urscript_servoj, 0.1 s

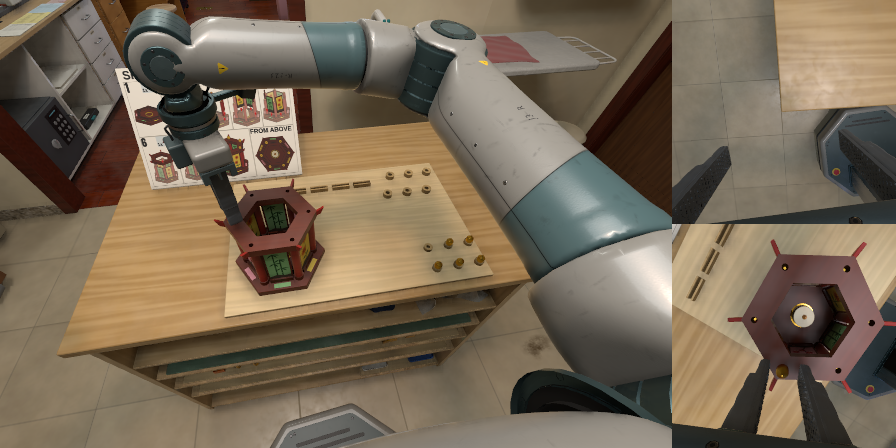R joints 93 7 -83 99 -86 97 -16, 522 79 188, 0 0 -100, -95 -32 0, 34. L joints -10 113 14 127 110 -79 40, 409 444 228, 0 0 -100, 0 -100 0, 128. Torso joints 660. Base. Head -14 50. Camera 130 -16 580, 62 -16 -77, -25 -97 0
servoj([1.6276, 0.1171, -1.4408, 1.7212, -1.4980, 1.6982, -0.2826]) # right
rq_move(188) # right
servoj([-0.1699, 1.9664, 0.2483, 2.2184, 1.9213, -1.3871, 0.6996]) # left
rq_move(0) # left
set_torso([0.660])
set_base([0.000, 0.000, 0.0000])
set_head([-0.2495, 0.8786])

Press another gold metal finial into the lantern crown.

servoj([1.6625, 0.2099, -1.3984, 1.7954, -1.4419, 1.7383, -0.3696]) # right
servoj([-0.1710, 1.9682, 0.2495, 2.2193, 1.9220, -1.3862, 0.7010]) # left
set_base([0.000, 0.000, 0.0003])
